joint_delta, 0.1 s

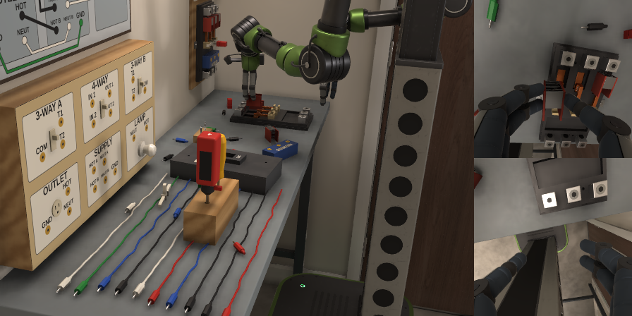R joints -5 -56 137 41 -75 93, 133 -147 966, 1 0 -100, -11 -99 0, 69, tips 0 -43 145, 12 43 147, -12 42 147. L joints -41 1 98 34 -69 132, 374 -129 956, -3 -10 -99, 7 -99 10, 23, tips 0 21 145, 12 -19 146, -12 -18 147. Torso joints 782. Base. Camera -35 1703 1492, 22 -90 -38, -97 -25 4

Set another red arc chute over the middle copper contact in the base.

R500500500500500500501t500501500i500500500m500500500 L443581370484560472485t500491497i500507498m500508497 B500500500
